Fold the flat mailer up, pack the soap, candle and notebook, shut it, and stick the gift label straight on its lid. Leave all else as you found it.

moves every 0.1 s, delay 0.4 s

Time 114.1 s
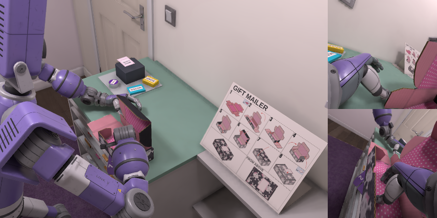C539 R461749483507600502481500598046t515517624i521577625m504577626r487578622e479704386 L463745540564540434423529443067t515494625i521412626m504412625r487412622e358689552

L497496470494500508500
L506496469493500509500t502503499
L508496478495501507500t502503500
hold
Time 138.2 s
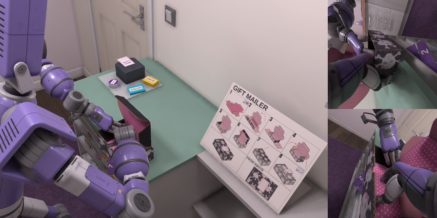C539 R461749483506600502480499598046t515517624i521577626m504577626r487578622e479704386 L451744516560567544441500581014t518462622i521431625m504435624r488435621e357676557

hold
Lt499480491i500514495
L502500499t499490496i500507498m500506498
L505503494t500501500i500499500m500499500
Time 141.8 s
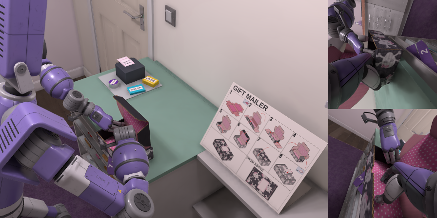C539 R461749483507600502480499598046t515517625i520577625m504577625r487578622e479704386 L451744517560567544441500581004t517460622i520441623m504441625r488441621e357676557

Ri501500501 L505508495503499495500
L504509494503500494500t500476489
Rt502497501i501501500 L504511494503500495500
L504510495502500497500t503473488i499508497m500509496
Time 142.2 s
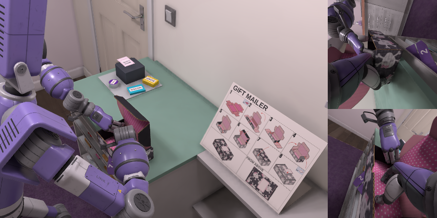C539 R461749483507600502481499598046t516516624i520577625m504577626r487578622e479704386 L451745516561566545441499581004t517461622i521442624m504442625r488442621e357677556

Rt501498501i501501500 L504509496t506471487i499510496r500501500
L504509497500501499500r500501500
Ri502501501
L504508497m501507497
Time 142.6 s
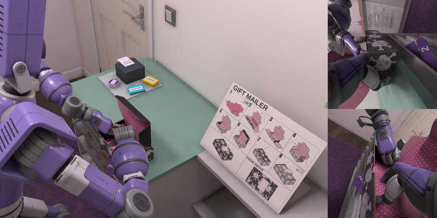C539 R461749483507600502481499598046t516516624i520577625m504577626r487578622e479704386 L452746515564559548440500580004t512464623i521446623m504445624r488444620e356682555

Lr500501500
L504508497502501498500t506473488i500506497m500505497
L504509497503501497500t505477491i500503498m500504498
Rt500497500 L504510497503501496500t505481493i500502499m500503498
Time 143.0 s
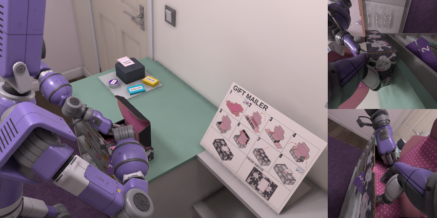C539 R462749483507600502481499598046t516517624i521577626m504577626r487578622e479704386 L452747515564560548440500580004t512465624i520447623m504446624r488445620e356682555

Ri502501500 L503510497t505483494i501500500m500502499e502508497
Lt505484495i500499500m500501499r500499501
L503509498502502497500t505485496i500499501
Rt499497501i501500500 Li500499501m500501500
Lt504485496i500499501r500501500
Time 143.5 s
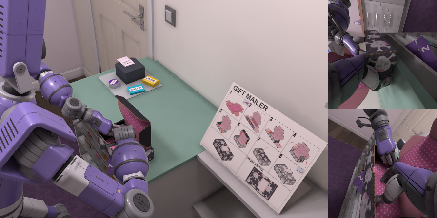C539 R462749483507600502481499598046t516517624i521577626m504577626r487578622e479704386 L452747515565559549440500580005t512467624i520446622m504446624r488445620e357683555

Lt504485496i500499500
Rt499497501 L502507499t503490498
L503504499501501499500t501498500i500501500m500500499r500499500
L503500499500501500500t500501500i500499500m500499500r500498500
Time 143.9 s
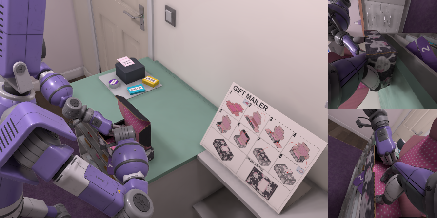C539 R462749483507600502482499598046t516517624i521578625m504577626r487578622e479704386 L452747515565559549440500580007t512468624i521445623m504447624r488444621e357682555

Rt499497500i501499501 L503495500499501501500t500501500m500498500r500497500
Rt498497500 L502490499497501503500t500501499i500497500m500497500r500497500
L501484497494501507500t500501499i500497500m500496500r500497500
L498479495491500511500t501505499i500492501m500490501r500490500
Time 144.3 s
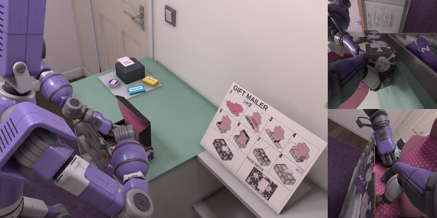C539 R461749483507600502481500598046t516517624i521578625m504577626r487578622e479704386 L452747515563561548440499580008t512469625i521445623m504447624r488445621e358682555

L495474494489500513500t502510499i500485502m500486501r500487500
L491472494487500513500t503515499i500480502m500481501r500484501
L487472495484499510500t502511500i500486501r500488501
L484475498482498507500t501505500r500492500
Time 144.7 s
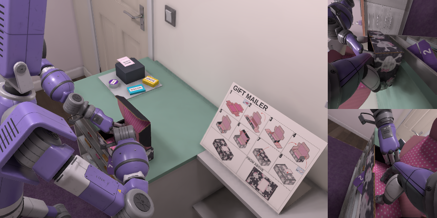C539 R461749483507600502481499598046t516516624i521577625m504577626r487578622e479704386 L452743514559568543441500581016t512473624i521442623m504443624r488441621e360674557

L484480502481497503500t500499501
Rt497498501 L488486506481495500500m500499500
Ri500500501 L492491510481493498500r500499500
Ri500500501 L494495513482492498500
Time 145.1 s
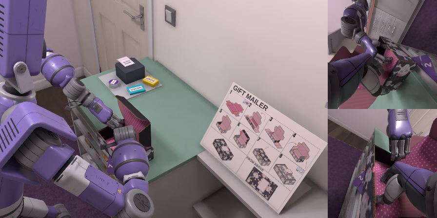C539 R461749483506600503481499598046t516516624i521577626m504577626r487578622e479704386 L447732511548583529440507579048t515486624i521423625m504424625r488424622e356661559

Ri500499500 L494497514482492497500
Ri500500499 L494497515482492497500
L494497514483492497500
Rt498497500 L495497514483492497500e484504494
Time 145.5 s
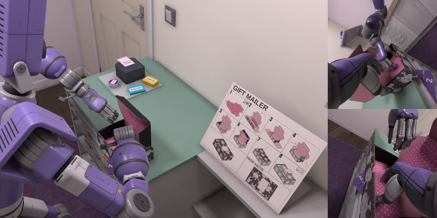C539 R461749483507600502481499598046t515517625i521577626m504577626r487578622e479704386 L442726513547588509434528570048t515485625i521422625m504422625r488421621e344658557

L494498514482491496500e483510493
L494498513482492496500e482510493
Rt498497500i501499501 L494497514482492496500e484509493
L494498514483492497500e487506494
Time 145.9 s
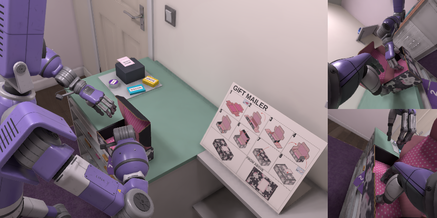C539 R461749483507600501481500598046t515517625i521578625m504577626r487578622e479704386 L439724518551586493429546553048t515485625i521422625m504422625r488421621e337658555

L494498514482491497500e488505494
L494498513482492497500e491505495
L493498513482492497500
L494497513483492496500
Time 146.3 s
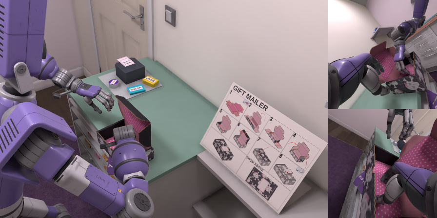C539 R461749483507600502481500598046t515517624i521577625m504577626r487578622e479704386 L437723523557579478427561531048t515485625i521422625m504422625r488421621e331661552

L494498513483491496500
L494499513482491497500
L494498513482492497500
L495498512482492497500
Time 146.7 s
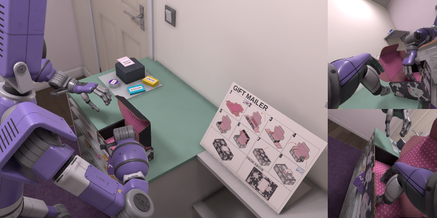C539 R461749483507600502481499598046t515516624i521577625m504577626r487578622e479704386 L434721527564569466428569506048t515485625i521422625m504422625r488421621e327663551

L499499511483493499500
Ri501500501 L505500510483494503500
L513501510484496508500
Rt498498501 L519502509485498511500
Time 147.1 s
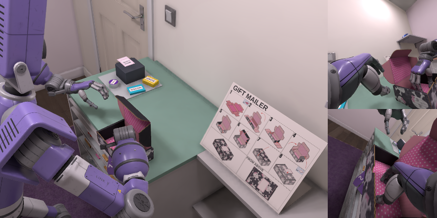C539 R461749483507600502481499598046t515516624i521577625m504577626r487578622e479704386 L431720532572556459432571480048t515485625i521422625m504422625r488421621e326663550

L522502509485499513500
L523502509485499513500
Rt498498500i501500500 L522502510485498513500
L522502509485499513500
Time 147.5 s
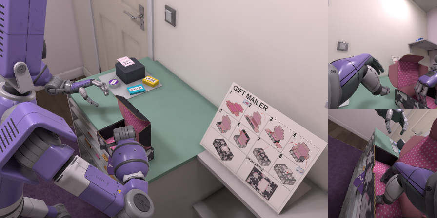C539 R461749483506600503481499598046t515516624i521577626m504577626r487578622e479704386 L434719536572550452431559459048t515485625i521422625m504422625r488421621e329664551

L521502509485499513500
L521502509486499513500
L520503509486498513500
L518502508488498511500
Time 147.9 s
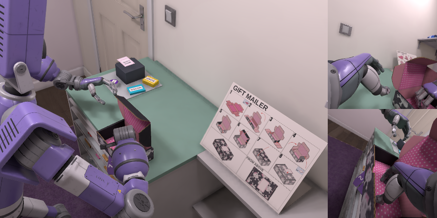C539 R461749483507600502481499598046t515517624i521577626m504577626r487578622e479704386 L442720539563550441423536447048t515485625i521422625m504422625r488421621e335664554

Rt497498500 L512502505492499507500
L506501502496500503500e505500501
Le500502500
hold
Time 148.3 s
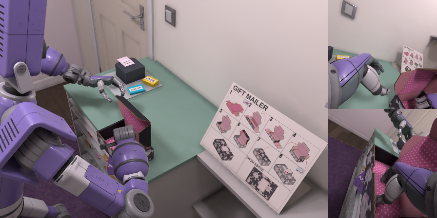C539 R461749483507600502481499598046t515516624i521577625m504577626r487578622e479704386 L450721542555548432419510442048t515485625i521422625m504422625r488421621e344661557

Rt497499501
hold
L504501501
Ri501500500 L514501501500498501500
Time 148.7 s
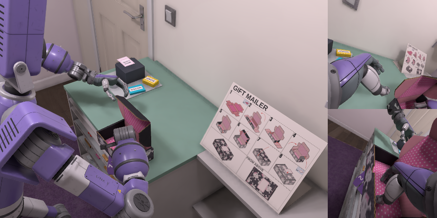C539 R461749483507600503481499598046t515516624i521577625m504577626r487578622e479704386 L452721543554547430419504441048t515485625i521422625m504422625r488421621e346660557

L522501499
L523500494500498500500
Rt497498500 L519500488
L512501482
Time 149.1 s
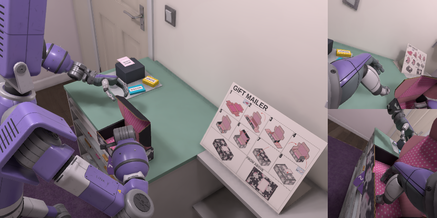C539 R461749483507600502482499598046t515517625i521577625m504577626r487578622e479704386 L453721543554547430420504441048t515485625i521422625m504422625r488421621e347661558

L506501479
Rt497498500 L493501482
L483501485
L480502484
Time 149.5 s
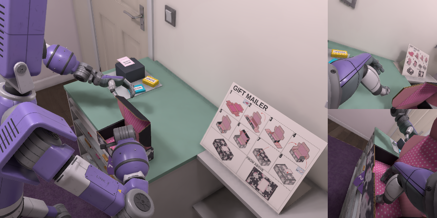C539 R461749483507600502482500598046t515517625i521578625m504577626r487578622e479704386 L461721540555547431421504439048t515485625i521422625m504422625r488421621e351665558

L484504481
L490504481
L494504481t501504500
L499502481t501506500
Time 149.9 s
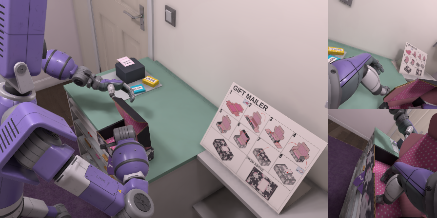C539 R461749483507600502482499598046t515517624i521577625m504577626r487578622e479704386 L457721532555547431421504439046t515483625i521422625m504422625r488421621e343671555

Ri500500501 L506500479t502508500
L510499481t502509500
L508499489t502508500
hold
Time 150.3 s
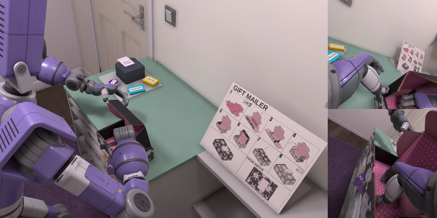C539 R461749483507600502482499598046t515516624i521577625m504577626r487578622e479704386 L453722525555547431421504439042t514479624i521422625m504422625r488421621e336681551

Lt502503501
L502501500t502501501
L503501499t501495500i500504500m500504500r500504500
L506500495t500494500i500505500r500505500
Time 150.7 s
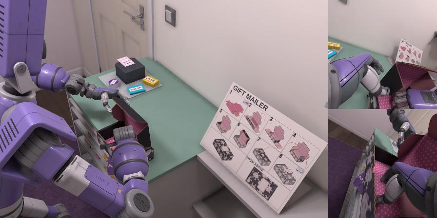C539 R461749483506600502481499598046t515516624i521577625m504577626r487578622e479704386 L455722519555547431421504439050t515487624i521422625m504422625r488421621e337688548

L509499493m500504500r500505500
L510499493t500495500i500505500m500504500r500505500
L509499495t500495500i500505500m500504500r500505500
L508499495m500504500r500505500
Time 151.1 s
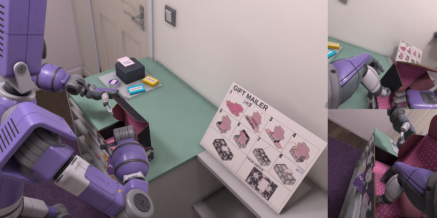C539 R461749483506600502481499598046t515516624i521577626m504577626r487578622e479704386 L456722519555547431421504439048t515487624i521424625m504424625r488423622e338689548

Ri501500501 L507500496t501495500i500505500m500504500r500505500
Ri501500500 L507500496t501501500i500505500m500504500r500505500
Rt498499501 L506501497m500504500r500505500
L506501497i500505500m500504500r500505500
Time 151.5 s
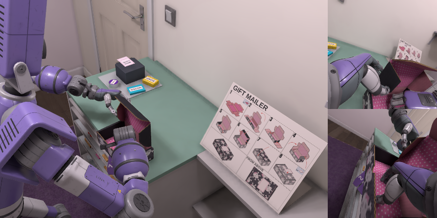C539 R461749483506600502481499598046t515516624i521577626m504577626r487578622e479704386 L459721516555547431421504439037t514482624i521430625m504429625r488429622e340693547

Ri501500500 L506501498i500505500m500504500r500505500
L505500499i500505500m500504500r500505500
L505501499i501500500m500504500r500505500
Rt498498500 L504501499m500504500r500505500
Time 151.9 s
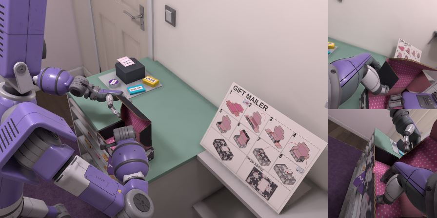C539 R461749483507600502481499598046t515517624i521577625m504577626r487578622e479704386 L461721514555547431421504439033t514482624i521435625m504434625r488435622e342695546

L504501499i500498500m500504500r500505500
Lm500504500r500500499
Ri501500501 L503501499m500504500r500499499
Lm500505500
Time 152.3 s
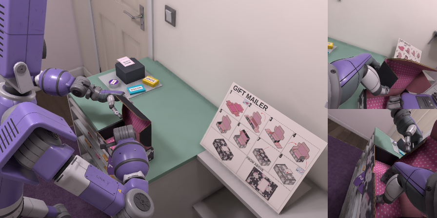C539 R461749483507600501481500598046t515517625i521578625m504577626r487578622e479704386 L462721514555547431421504439030t514483624i521439625m504439625r487441622e343697546

Lt501488499i500505499m500501499r500501500
Lt502478496i500510497m500503498
Lt503470493i500514495m501506496r501503499
L501500501t502478494i499511496m501508496
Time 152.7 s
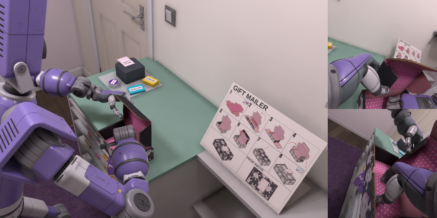C539 R461749483507600502481499598046t515517624i521577625m504577626r487578622e479704386 L463721513555547431421504439029t514483624i521437626m504442625r487442621e344697545

Lt501486496i499513495m501512495r500502499
Lt500495499i499509498m500510497
Ri501500500 Lt500495499i500508498r500499500
Lr500500501
